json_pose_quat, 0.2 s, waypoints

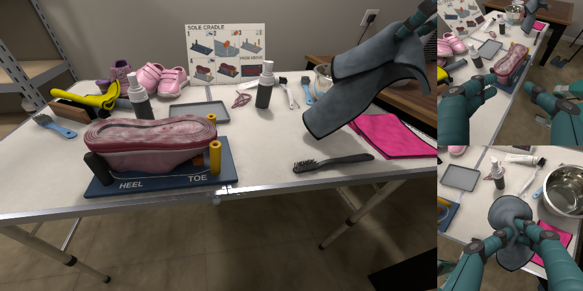R 498 -364 256, 49 22 -84, 41 -91 0, 0, tips 0 -2 145, 12 11 149, -12 17 143. L 360 309 274, 37 -73 -58, -89 -45 -1, 40, tips 0 29 146, 12 -28 147, -12 -28 146. Base. Head -6 41. Camera 189 -9 296, 75 -8 -66, -10 -99 0
{"right": {"position": [0.498, -0.364, 0.256], "rotation": [0.061, -0.938, -0.201, -0.275], "gripper": 0.000, "thumb": [0.000, -0.002, 0.145], "index": [0.012, 0.011, 0.149], "middle": [-0.012, 0.017, 0.143]}, "left": {"position": [0.360, 0.309, 0.274], "rotation": [0.237, 0.754, -0.468, 0.394], "gripper": 0.040, "thumb": [0.000, 0.029, 0.146], "index": [0.012, -0.028, 0.147], "middle": [-0.012, -0.028, 0.146]}, "base": [0.000, 0.000, 0.000], "head": [-0.104, 0.721]}

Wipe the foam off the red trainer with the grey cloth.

{"right": {"position": [0.502, -0.311, 0.269], "rotation": [0.072, -0.926, -0.237, -0.286], "gripper": 0.001, "thumb": [0.000, 0.021, 0.131], "index": [0.012, -0.017, 0.136], "middle": [-0.012, 0.014, 0.142]}, "left": {"thumb": [0.000, 0.028, 0.146]}}
